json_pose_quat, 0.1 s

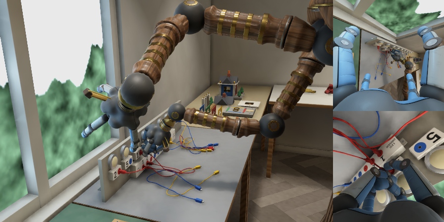R 838 14 115, 63 0 -78, 78 1 63, 0, tips 0 18 151, 10 -15 171, 0 -24 110, -10 -16 171. L 703 455 439, 61 -61 -51, 56 -13 82, 195, tips 0 110 179, 110 0 179, 0 -110 179, -110 0 179. Base. Camera 187 1275 747, 37 -88 -29, -93 -38 -3
{"right": {"position": [0.838, 0.014, 0.115], "rotation": [0.235, 0.665, 0.669, 0.234], "gripper": 0.000, "thumb": [0.000, 0.018, 0.151], "index": [0.010, -0.015, 0.171], "middle": [0.000, -0.024, 0.110], "ring": [-0.010, -0.016, 0.171]}, "left": {"position": [0.703, 0.455, 0.439], "rotation": [0.482, 0.742, 0.452, 0.116], "gripper": 0.195, "thumb": [0.000, 0.110, 0.179], "index": [0.110, 0.000, 0.179], "middle": [0.000, -0.110, 0.179], "ring": [-0.110, 0.000, 0.179]}, "base": [0.000, 0.000, 0.000]}

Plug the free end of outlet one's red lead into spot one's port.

{"right": {"position": [0.841, 0.013, 0.112], "rotation": [0.242, 0.665, 0.665, 0.241], "thumb": [0.000, 0.023, 0.146], "index": [-0.006, 0.000, 0.162], "middle": [0.000, -0.026, 0.114], "ring": [0.007, 0.001, 0.161]}, "left": {"position": [0.705, 0.455, 0.438], "rotation": [0.481, 0.742, 0.452, 0.116]}}
